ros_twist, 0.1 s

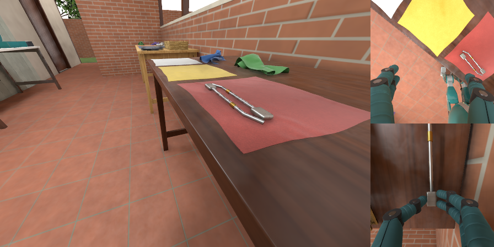R 458 -711 45, 1 0 -100, 85 -53 1, 18, tips 0 -19 145, 12 16 147, -12 16 146. L 462 340 226, 0 0 -100, 0 -100 0, 126, tips 0 75 145, 12 -74 147, -12 -74 147. Base. Head 34 34. Camera 166 50 109, 68 47 -56, 57 -82 0

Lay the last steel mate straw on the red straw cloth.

right_twist: {linear: {x: -0.012, y: 0.010, z: 0.046}, angular: {x: -0.01, y: 0.00, z: 0.04}}
right_gripper: {position: 0.003}
right_thumb: {thumb_x: 0.000, thumb_y: 0.000, thumb_z: 0.000}
right_index: {index_x: 0.000, index_y: 0.000, index_z: 0.000}
right_middle: {middle_x: 0.000, middle_y: 0.000, middle_z: 0.000}
left_twist: {linear: {x: 0.000, y: 0.000, z: 0.000}, angular: {x: 0.00, y: 0.00, z: 0.00}}
left_gripper: {position: 0.126}
left_thumb: {thumb_x: 0.000, thumb_y: 0.000, thumb_z: 0.000}
left_index: {index_x: 0.000, index_y: 0.000, index_z: 0.000}
left_middle: {middle_x: 0.000, middle_y: 0.000, middle_z: 0.000}
cmd_vel: {linear: {x: 0.000, y: 0.000}, angular: {z: 0.00}}
head: {pan: 0.00, tilt: 0.00}
